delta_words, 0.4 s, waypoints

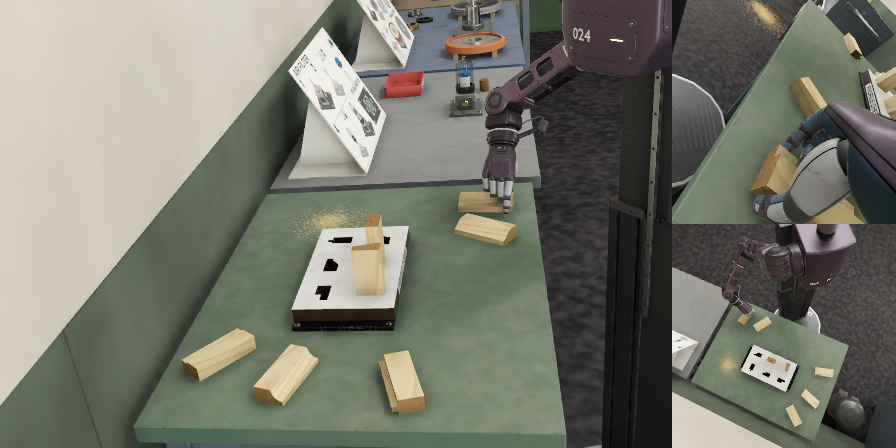R 266 703 1463, 0 100 0, -29 0 -96, 28, tips 13 11 104, 13 66 105, 5 37 60, -9 34 54, -18 33 49. Base. Camera 1565, -5 44 90, 99 12 0

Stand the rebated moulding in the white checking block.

R left 11 up 41 away 5 tipaway 1 tipleft 4 close 15t501506499i500493499m500500496r500500497l501500498 B500500500
